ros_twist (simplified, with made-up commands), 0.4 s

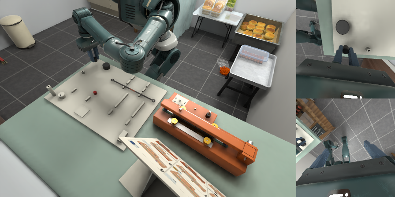R 357 -214 268, 0 0 -100, 0 -100 0, 110. L 376 104 54, 0 -1 -100, 96 27 0, 19. Base. Camera 519 800 561, -36 -50 -79, -83 55 2

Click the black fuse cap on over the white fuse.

right_twist: {linear: {x: 0.000, y: 0.000, z: 0.000}, angular: {x: 0.00, y: 0.00, z: 0.00}}
right_gripper: {position: 0.110}
left_twist: {linear: {x: -0.080, y: 0.190, z: 0.086}, angular: {x: -0.01, y: -0.01, z: -0.04}}
left_gripper: {position: 0.000}
cmd_vel: {linear: {x: 0.000, y: 0.000}, angular: {z: 0.000}}
